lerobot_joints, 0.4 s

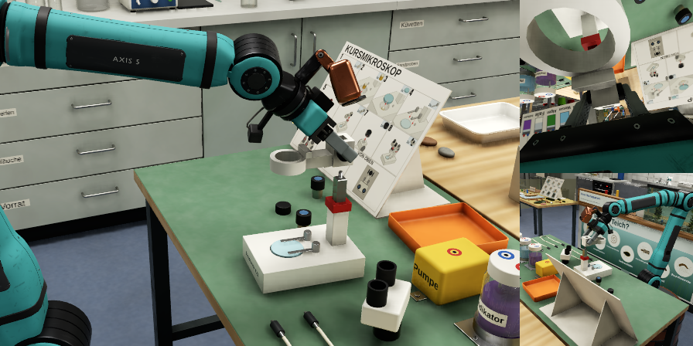R joints 39 -22 121 13 36 -17, 489 -315 230, 63 -35 -69, 49 87 0, 55. Camera -392 -940 685, 66 61 -43, 69 -73 1
{"j1.pos": 39.4, "j2.pos": -21.6, "j3.pos": 120.8, "j4.pos": 12.7, "j5.pos": 35.8, "j6.pos": -17.1, "grip.pos": 50}

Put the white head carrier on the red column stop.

{"j1.pos": 40.4, "j2.pos": -21.3, "j3.pos": 121.3, "j4.pos": 13.0, "j5.pos": 35.1, "j6.pos": -17.7, "grip.pos": 41}
